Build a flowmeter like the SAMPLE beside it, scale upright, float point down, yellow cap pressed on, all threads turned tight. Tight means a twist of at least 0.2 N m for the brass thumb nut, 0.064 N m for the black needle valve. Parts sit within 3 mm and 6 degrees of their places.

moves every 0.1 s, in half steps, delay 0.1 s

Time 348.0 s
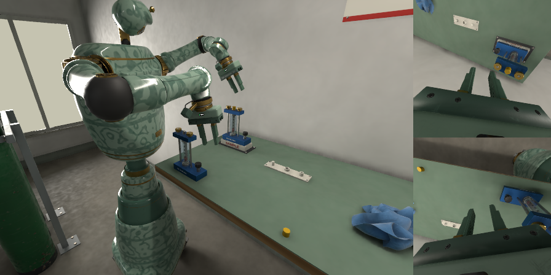C523 R506572403521598499412519543034e452518347 L542537488548587487440543567030e496483564

R582548411515566481500
R581550412517564482504
R582552413519562479500
R582552413522562478500e494544508
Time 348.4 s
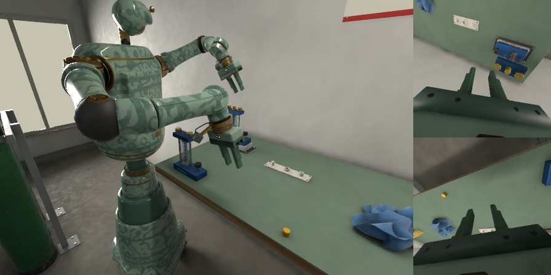C523 R524583383533595498446520582038e446528345 L542537488548587487440544567030e496483564

R582554413523560480500
R583552416523558480500e512558529
R581554415524554482500e520568545
R575556418523546484503e534556554
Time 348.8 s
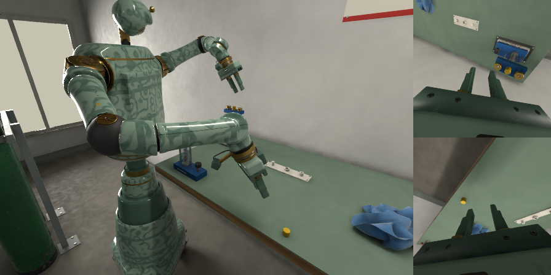C523 R542594363545589497489509599038e447539348 L542537488548587487440544567030e496483564

R561552430512528489500e541530554
R546542449504512493500
R527532475
R509526494
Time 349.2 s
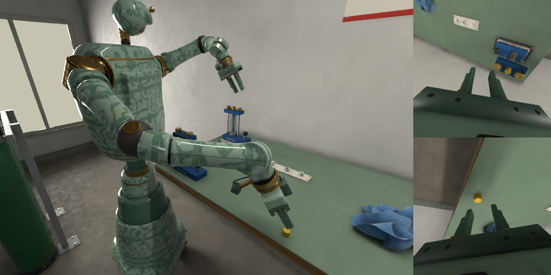C523 R554605348549587497508499600041e456546360 L542537488548587487440543567030e496483564

R501516503
hold
hold
hold
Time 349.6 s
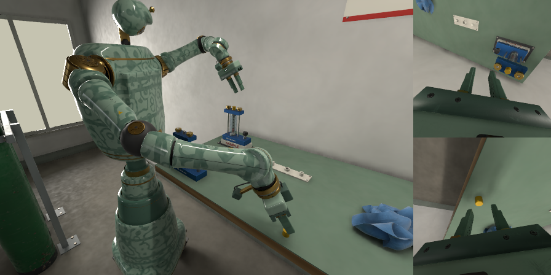C523 R555608348550587496508500600041e457547363 L542537488548587487440543567030e496483564

hold
hold
R501510496
R504522491500500500492
R503528492
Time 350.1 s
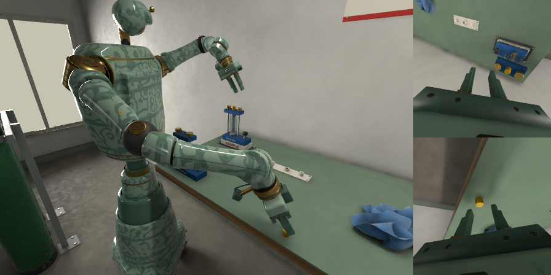C523 R555609348550587496508500600041e458547363 L542537488548587487440543567030e496483564

R501526498500500500492
R497516501
R499504502500500500484
R498500499
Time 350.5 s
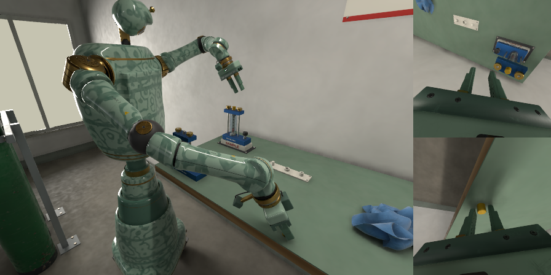C523 R555614347550587496507500600018e460548367 L542537488548587487440543567030e496483564

hold
hold
R500498500
R500488500500502500490
R498476503500500500500
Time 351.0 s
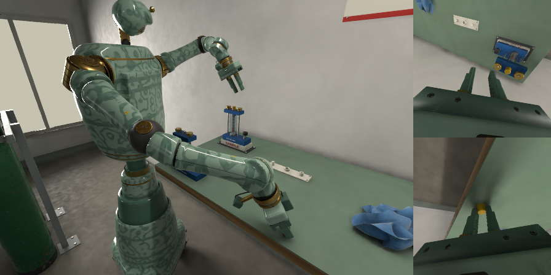C523 R555614347550587496508500600018e461548367 L542537488548587487440543567030e496483564

R482468519495490504500
R463464540492478509500
R446456558484458516500
R434450569478436526500
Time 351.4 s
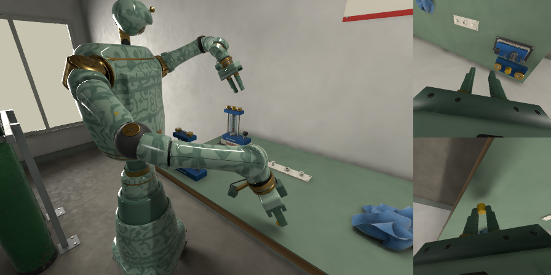C523 R550606353546589497496505600018e455547360 L542537488548587487440543567030e496483564

R429446573477424530500
R430444576480420530500
R430444576485420529500
R429444573488418528500
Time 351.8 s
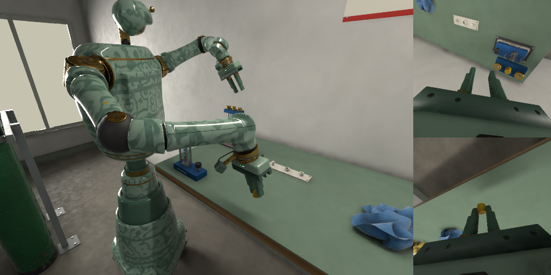C523 R535594369527596502441515580018e451538351 L542537488548587487439543567030e496483564

R427440576494416527500
R425438580498416525500
R425440580502416526500
R426444578508416524500
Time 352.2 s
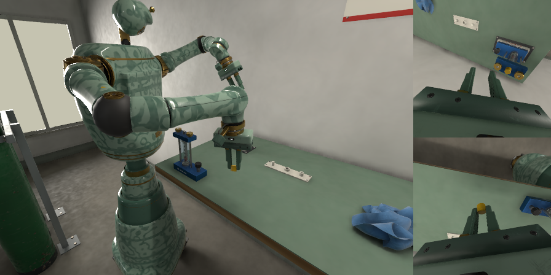C523 R520582386505600508404503529018e452527349 L542537488548587487439543567030e496483564

R428446579512416522500
R426446581514418522500
R425446582520418521500
R424450581525418520500
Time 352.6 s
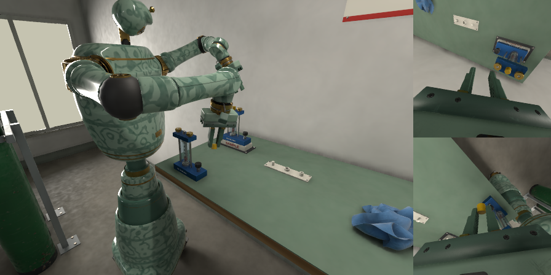C523 R504570404483598512407488467018e457519351 L542537488548587487439543567030e496483564

R423454583531420518500
R424460584532422517500
R423470586533430515500
R423480586532442514500
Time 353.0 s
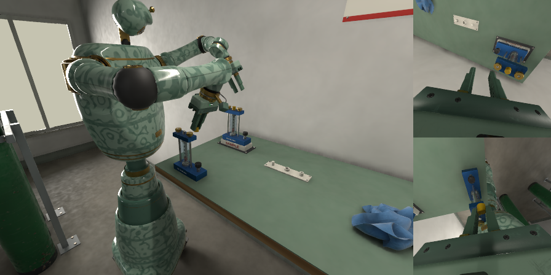C523 R487561422462591516444491418018e462515356 L542537488548587487439543567030e496483564

R434496573520464509500
R449508557509486504500
R472518534
R492522512
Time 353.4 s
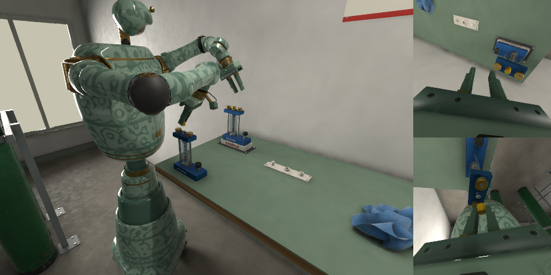C523 R474561436453587517464499407018e467519362 L542537488548587487440543567030e496483564

R499514502
R500504500
hold
hold
R505504496
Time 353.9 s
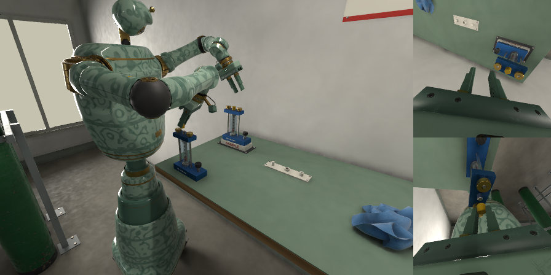C523 R474564437453587518464500407018e467522363 L542537488548587487440543567030e496483564

R512510493501498498500
R509510494
R501510498
R499508502
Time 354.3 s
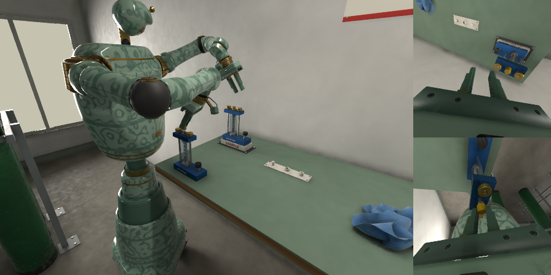C523 R476566436454587518464500407018e467522363 L542537488548587487440543567030e496483564

R499508502
R500510500
R498512499
R500514500
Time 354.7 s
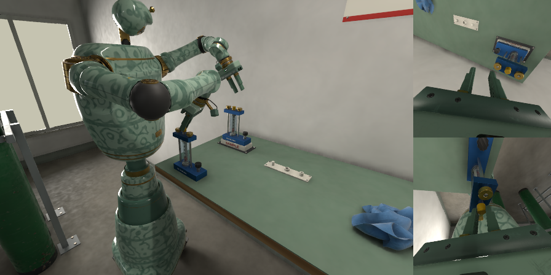C523 R476568436453587518464500407018e467523363 L542537488548587487440543567030e496483564

R500512500
R500512500
R500510500
R500516500
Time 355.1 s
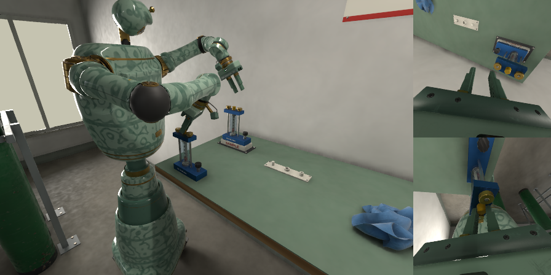C523 R476570436453587518464500407018e467524363 L542537488548587487440544567030e496483564

R500520500
R500522500
R500522500
hold
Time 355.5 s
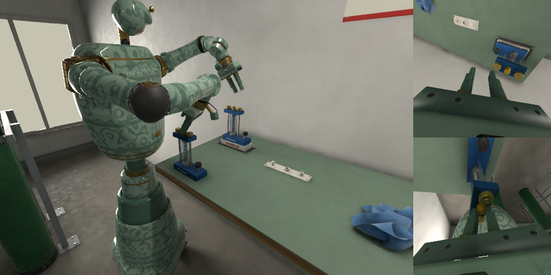C523 R476571436453586518464500407018e467524363 L542537488548587487440544567030e496483564

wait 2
R500514500
R500506500
R500500500
R500496500
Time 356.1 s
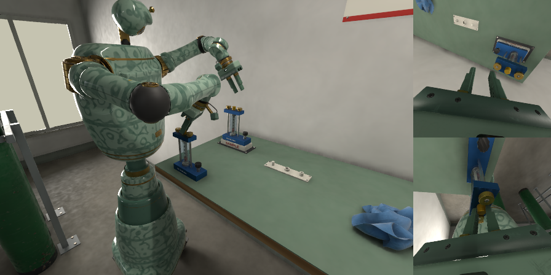C523 R476571436453586518465500407018e467524363 L542537488548587487440543567030e496483564

hold
hold
R500494500500500500510
hold
R500498500
